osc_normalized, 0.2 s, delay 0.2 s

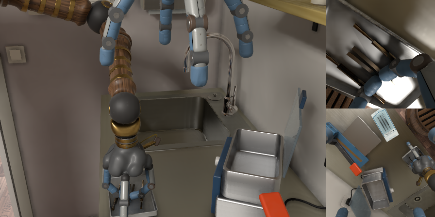R 596 -324 510, 0 0 -100, 0 100 0, 195, tips 0 -110 179, 109 0 179, 0 109 179, -109 0 179. L 528 -33 9, 0 0 -100, 98 -21 0, 1, tips 0 10 163, 134 0 167, 0 -11 163, -134 0 167. Camera 473 -830 649, 17 89 -41, 98 -19 0

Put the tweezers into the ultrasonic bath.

[0.000, 0.000, 0.000, 0.000, 0.000, 0.000, -1.00, 0.000, 0.000, 0.000, 0.000, 0.000, 0.000, 0.000, 0.000, 0.000, 0.000, 0.000, 0.000, 0.004, -0.002, 0.107, 0.000, 0.000, 0.000, 1.00, 0.000, 0.000, 0.000, -0.032, 0.000, 0.021, 0.000, 0.000, 0.000, 0.032, 0.000, 0.020]
